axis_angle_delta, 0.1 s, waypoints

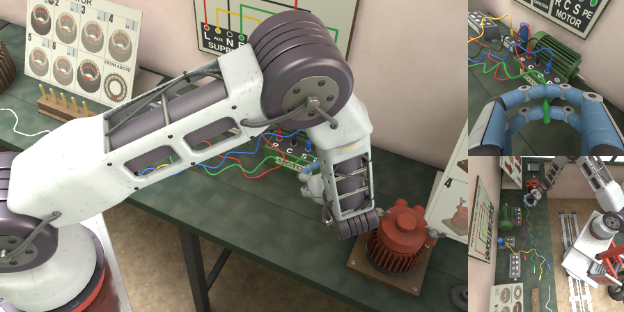R 781 87 124, 29 79 -54, 95 -17 25, 0, tips 18 -6 130, 18 4 130, -18 10 129, -18 -10 129. Base. Camera 344 -444 965, 25 60 -76, 91 -41 -2

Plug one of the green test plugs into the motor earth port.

position: 1.6 1.5 1.3; rotation: 0.86 0.00 -0.51 22.9; thumb: 0.0 1.6 -1.2; index: 0.0 -2.5 -2.1; middle: 0.0 -2.4 -1.8; ring: 0.0 2.4 -1.8
base: 0.0 0.0 0.0
